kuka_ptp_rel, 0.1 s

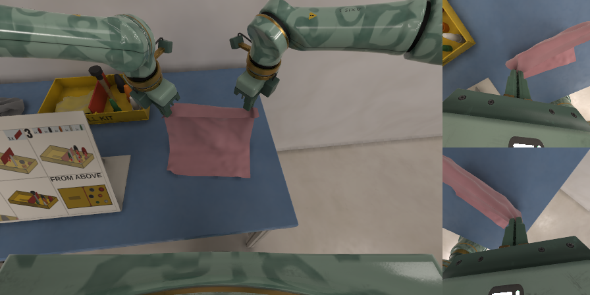R joints 98 24 -103 93 -116 84 -7, 499 -75 203, 12 8 -99, 78 -63 4, 2. L joints 105 36 -112 108 106 -79 -121, 473 145 206, 20 -5 -98, -59 -80 -8, 2. Torso joints 420. Base. Head 0 57. Camera 110 0 594, 54 0 -84, 0 -100 0

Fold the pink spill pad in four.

R: PTP_REL {A1 -0.68, A2 -0.58, A3 -0.15, A4 -1.38, A5 -0.13, A6 -0.56, A7 -0.47}
R: GRIP(4.7)
L: PTP_REL {A1 -0.99, A2 -0.13, A3 0.02, A4 -0.90, A5 -1.21, A6 0.75, A7 -0.61}
L: GRIP(1.6)
